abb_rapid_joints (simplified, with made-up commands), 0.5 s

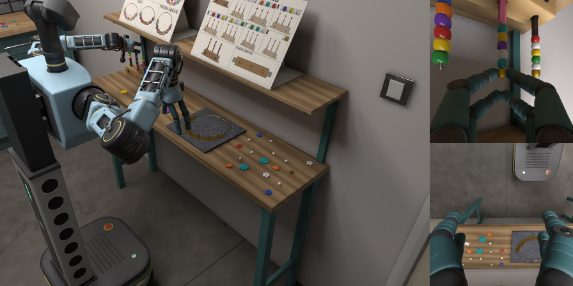R joints 64 111 -27 135 125 -108 -54, 251 -351 1071, 0 1 -100, 0 100 1, 112, tips 19 -66 131, 19 66 131, -19 66 131, -19 -66 131. L joints 76 74 -81 97 -152 55 163, 636 485 976, 78 41 -47, -46 89 0, 9, tips 18 13 130, 19 -12 131, -19 -6 129, -19 6 129. Torso joints 632. Base. Camera -330 -1190 1706, 55 60 -58, 74 -68 1
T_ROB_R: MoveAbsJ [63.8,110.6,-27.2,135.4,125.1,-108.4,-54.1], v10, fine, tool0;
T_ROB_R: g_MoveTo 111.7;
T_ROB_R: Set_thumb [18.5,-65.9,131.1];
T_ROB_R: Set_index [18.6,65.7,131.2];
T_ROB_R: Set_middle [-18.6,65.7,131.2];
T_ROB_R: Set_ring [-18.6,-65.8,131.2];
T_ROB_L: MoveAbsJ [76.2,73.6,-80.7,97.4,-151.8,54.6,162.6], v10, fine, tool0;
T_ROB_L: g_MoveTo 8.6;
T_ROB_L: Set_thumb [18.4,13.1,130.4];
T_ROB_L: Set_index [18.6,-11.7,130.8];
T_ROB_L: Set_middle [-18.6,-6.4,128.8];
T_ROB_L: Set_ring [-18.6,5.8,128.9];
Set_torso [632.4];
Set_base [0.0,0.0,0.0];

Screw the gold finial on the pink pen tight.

T_ROB_R: MoveAbsJ [63.6,110.4,-27.1,135.3,125.0,-108.5,-54.0], v10, fine, tool0;
T_ROB_R: Set_ring [-18.6,-65.7,131.2];
T_ROB_L: MoveAbsJ [75.4,81.6,-80.4,84.3,-75.9,24.3,72.2], v150, fine, tool0;
T_ROB_L: g_MoveTo 0.0;
T_ROB_L: Set_thumb [18.4,4.6,127.5];
T_ROB_L: Set_index [18.6,1.6,125.7];
T_ROB_L: Set_middle [-18.6,0.1,125.8];
T_ROB_L: Set_ring [-18.6,-0.7,125.9];
Set_base [0.0,0.1,0.0];
